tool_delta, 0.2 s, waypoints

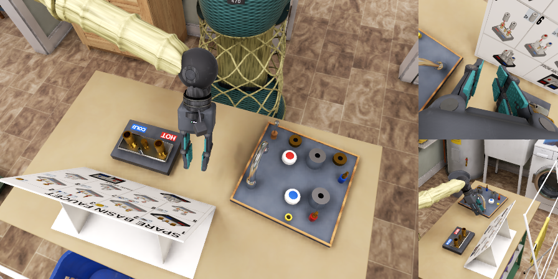R -79 692 335, -9 86 -49, -99 -1 16, 31. Camera 834, -6 87 49, 100 7 0

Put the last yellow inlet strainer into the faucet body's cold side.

R516448510499504502502
